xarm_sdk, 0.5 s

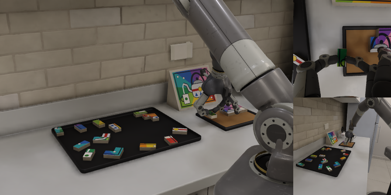R 452 -450 49, 22 -16 -96, -49 -87 3, 19, tips 0 -23 158, 30 110 169, 0 20 160, -30 109 168. Base. Camera -93 733 562, 55 -76 -33, -81 -58 -1
arm.set_servo_cartesian([451.9, -450.4, 49.0, 178.1, -15.9, -28.7])
arm.set_gripper_position(107)
arm.move_thumb(0.0, -22.8, 157.9)
arm.move_index(30.3, 109.6, 168.6)
arm.move_middle(0.0, 19.6, 160.0)
arm.move_ring(-30.3, 109.3, 168.1)
base.move(0.0, 0.0, 0.0)

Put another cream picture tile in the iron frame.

arm.set_servo_cartesian([420.2, -470.6, 43.4, 177.8, -16.0, -24.4])
arm.set_gripper_position(24)
arm.move_thumb(0.0, -21.4, 157.2)
arm.move_index(30.3, 110.0, 168.2)
arm.move_middle(0.0, 16.3, 158.9)
arm.move_ring(-30.3, 110.2, 168.2)
